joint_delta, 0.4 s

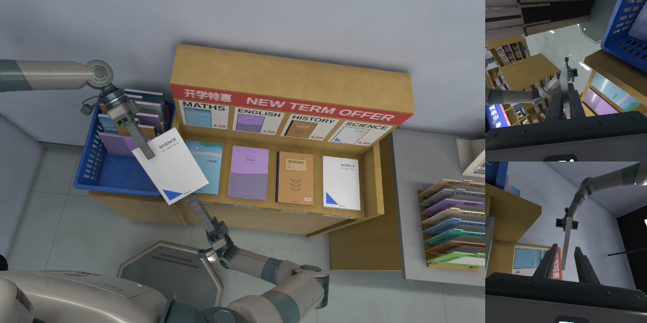R joints 22 37 -100 84 49 84 53, 385 -92 263, 53 62 57, -54 -27 80, 40. L joints 81 38 -105 95 140 -64 -20, 475 64 376, -54 -62 -57, 55 26 -79, 12. Torso joints 870. Base. Camera 194 -207 1248, 35 -1 -94, 21 -97 9

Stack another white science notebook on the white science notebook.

R512489512523512469484500 L498501502498503499497489
